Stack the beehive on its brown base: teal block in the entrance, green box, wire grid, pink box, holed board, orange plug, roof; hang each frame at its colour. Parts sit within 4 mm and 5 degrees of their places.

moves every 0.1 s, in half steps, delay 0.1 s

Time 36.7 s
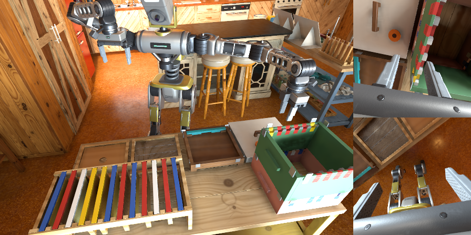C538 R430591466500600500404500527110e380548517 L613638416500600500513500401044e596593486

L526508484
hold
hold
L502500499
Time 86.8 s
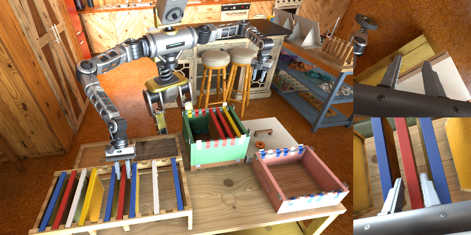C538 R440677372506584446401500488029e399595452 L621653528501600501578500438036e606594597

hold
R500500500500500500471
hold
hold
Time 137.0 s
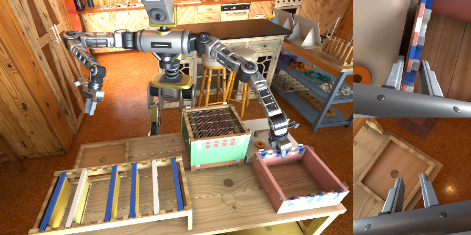C538 R383651452468584456419500559028e356582528 L620694413534594504512500401028e583613475

L500540500
L500532500
L500518500
hold
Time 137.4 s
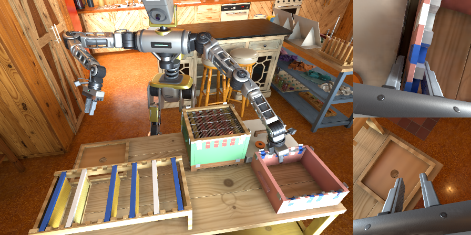C538 R383651452468584456419500559028e356582528 L620702413534594504512500401028e573620470

L502500499
L500500500500500500472
hold
hold
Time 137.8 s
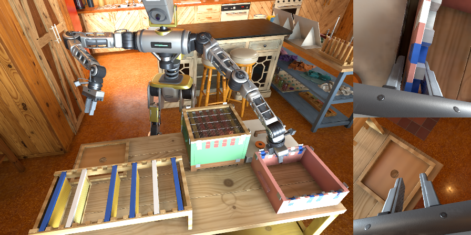C538 R383651452468584456419500559028e356582528 L619702413534594504512500401016e572621470

hold
L502500499
L501496497497500499500
L501490497496500500500
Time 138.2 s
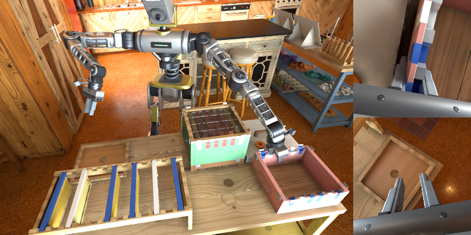C538 R383651452468584456419500559028e356582528 L619702413534594504513500401017e571621469

L504482499
L502476495
L501472491
L502472493
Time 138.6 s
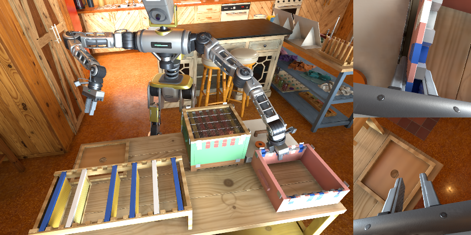C538 R383651452468584456419500559028e356582528 L619699413533594505512501401017e577619472

L502474495
L500484496493500498500
hold
hold
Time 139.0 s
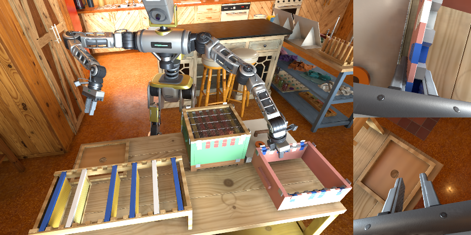C538 R383651452468584456419500559028e356582528 L619696413534594505512500401017e581616474

L502496495491500499500
L502496495490500497500
L502484495490500497500
L499464498
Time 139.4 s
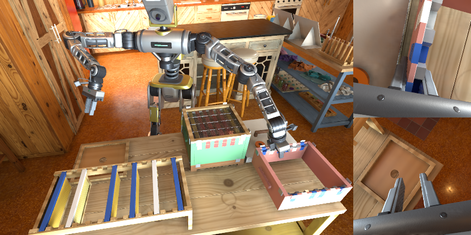C538 R383651452468584456419500559028e356582528 L620696413534594503512499401017e582615475

L500434500
R499500503 L501406504e544448526
Re503500501 L501390504e543444529
L502384506e541448530
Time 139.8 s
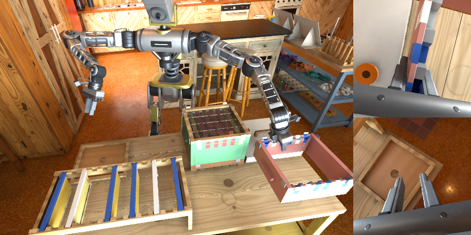C538 R383651452468583455419500559028e356582528 L620678414534594502512498401017e591605481

Re502508506 L500386511e535460532
L501382508e526460524
Re500506504 L495386515e524470525
L487386516e522468524
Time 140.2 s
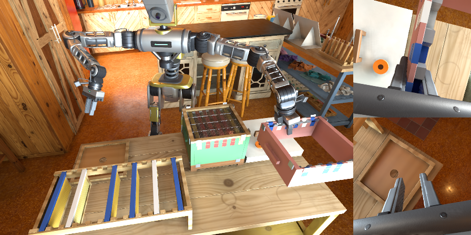C538 R383651452468584456419500559028e356582528 L620657416534594503512499401017e596599486

L468400529e521480527
Re502492499 L446410537e517480530
L428432548496500500500e517486530
Re501508502 L414446551e516492526
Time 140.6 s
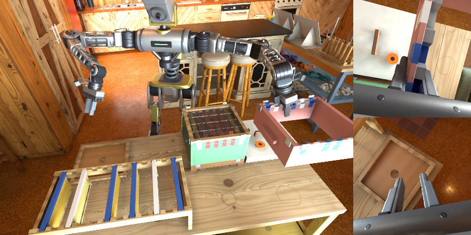C538 R383651452468584456419500559028e356581528 L611637423535594502513498401017e600593493

L409458553e510492520
L405468555e507494514
L403474555e502494506
L402482553496500501500e497496499
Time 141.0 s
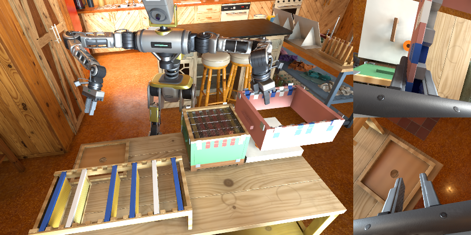C538 R383651452468584456419500559028e356582528 L592630435535594503513498401017e602592498

Re501500502 L402490553e497488493
Re502500499 L401498556e493482488
L401506556e489486481
L401514554e483488472
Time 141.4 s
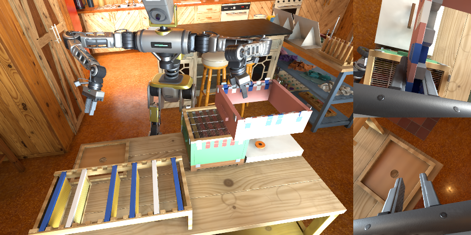C538 R383651452468584456419500559028e356582528 L571629447534594504514499401017e602590497

L402520553
L404526553
L408532551
L409538549
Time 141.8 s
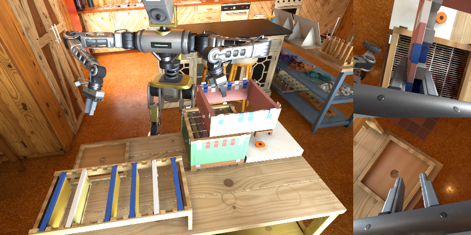C538 R383651452468584456419500559028e356582528 L550635459534594504514499401017e598588489

L424536541
L443528530
L466514517
L484504508e489496487
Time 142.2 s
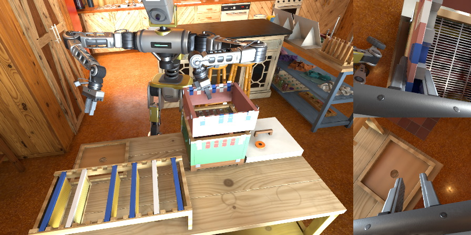C538 R383651452468584456419500559028e356582528 L536643467534594504513499401017e588590476

Le494490496
hold
L499494496
hold
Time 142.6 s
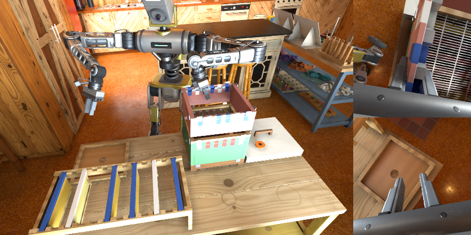C538 R383651452468584456419500559028e356582528 L535643467534594504513500401017e588589476

L499502498
L500516496
L500526496495500498500
L501524497
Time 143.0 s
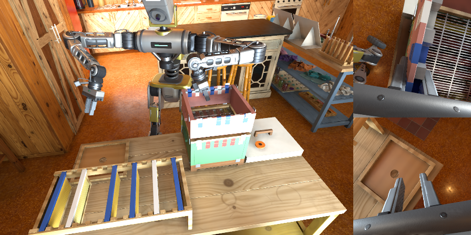C538 R383651452468584456419500559028e356582528 L535646467534594504513500401017e588590476

L500518500499500498519
L500508500
hold
hold
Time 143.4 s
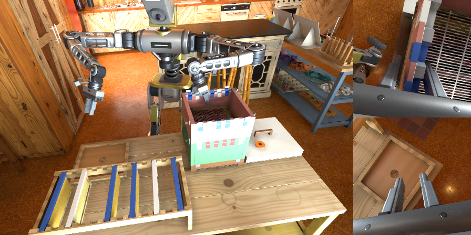C538 R383651452468584456419500559028e356582528 L535649467535594504513500401036e587591475

L500488500
L500466500
L500440500
L500414500e502450506
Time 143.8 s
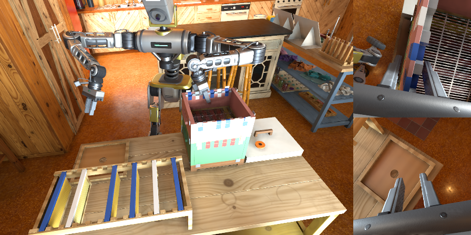C538 R383651452468584456419500559028e356582528 L535644467535594504513499401036e587590475

L501412502e499434509
L501432502e499448509
L500460500e500468506
L500484500
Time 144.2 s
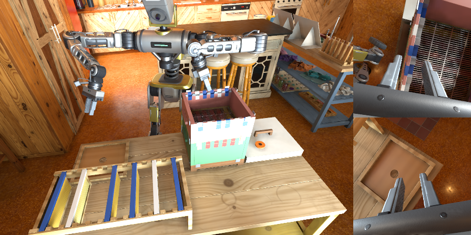C538 R383651452468584456419500559028e356582528 L535628467534594504513499401036e588579477

L500496500
hold
hold
B500500503
B500500511
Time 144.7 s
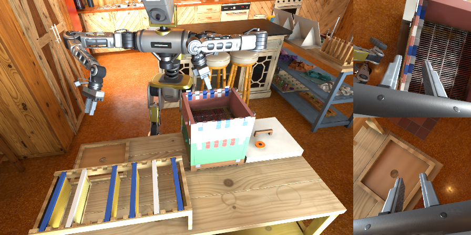C538 R383651452468584456419500559028e356582528 L535627467535594504513499401036e587577477

B500500524
R502500499 B500500536
L503500501 B500500547
R502500499 B500500556
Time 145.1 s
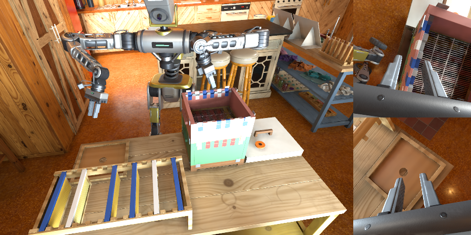C538 R394651442473584452413500550028e359582515 L544627473534594507523499403036e595578489

B500500564
R502498499 B500500571
B500500575
B500500577
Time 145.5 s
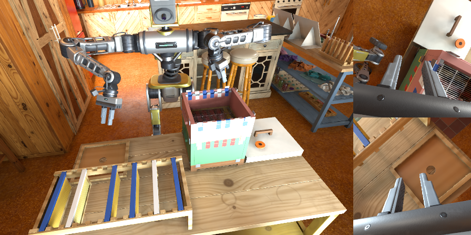C538 R416651428482584448406500534028e366582497 L557627485532594513540499408036e603578506

R500500500 L501500502 B500500576
B500500574
L500500500 B500500569
B500500563
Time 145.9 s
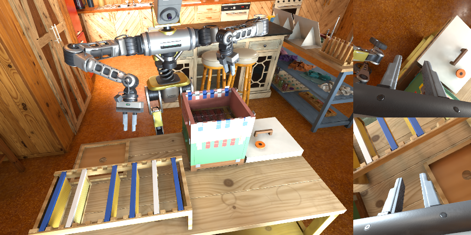C538 R446651416494584446401500511028e382582471 L571627504528594520560499420036e610578536

B500500555
B500500546
B500500535
R497500499 L499500498 B500500523
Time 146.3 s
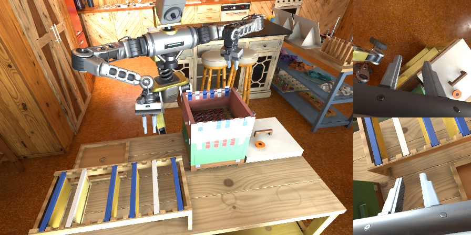C538 R468651412502584445400500496028e398582455 L577627519525594525572499431036e611578557

B500500510
R497500499
R498500501 L499500498
hold
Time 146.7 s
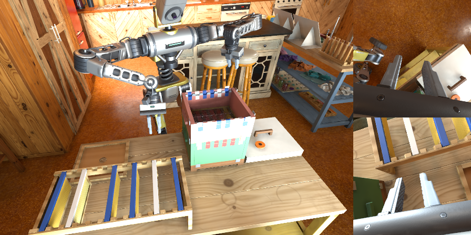C538 R471651411504584445400500493028e401582452 L578627521524594525574499433036e611578563

L500500500
hold
hold
R509506484500500500497 L513514500e499498509
R522514466 L528530496e503504518
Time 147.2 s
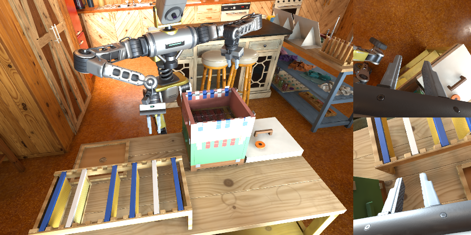C538 R471651411504584445400500493028e401582452 L578627521524594525574499433036e611578562

R535526446500498500500 L545552494e505520524
R544534430500496500500 L556566496e504528528
R548542422500494500500 L571564501
R548544422 L584552507
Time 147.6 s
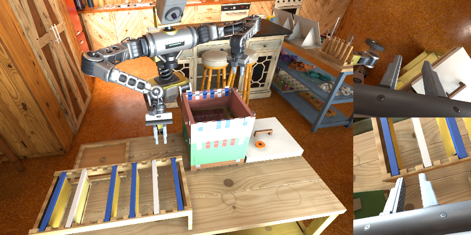C538 R481659396505584446400500491025e414585446 L591640520524594526574500433036e612583570

R546546423500496500500e572526475 L591544511
R544542428500496500500e572524482 L594536512e498522546
R534532443498496501500 L593532515e495522538
R522522462 L587528515e496522529
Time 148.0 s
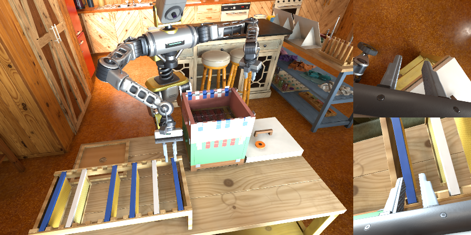C538 R489667383506584446401500488025e426589442 L609648523524594526574500433036e611586578

R512508481 L567516509
R502504495499500498500 L545512507
L524506502
hold
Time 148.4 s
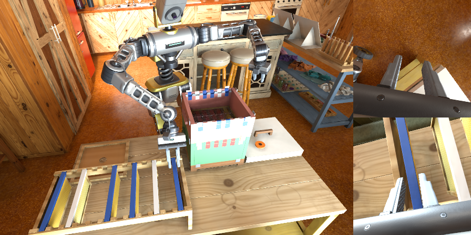C538 R492669379507584445401500488025e432592441 L622652525524594525574500433036e611590582

hold
hold
hold
R501506497
R501514497500498500500
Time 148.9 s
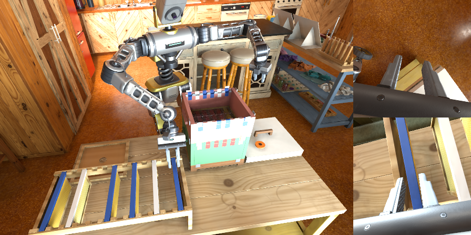C538 R492669379507584445401500488025e431592442 L622652525524594525574499433036e611590583

R501520497
R500522500
R500522500
R500520500
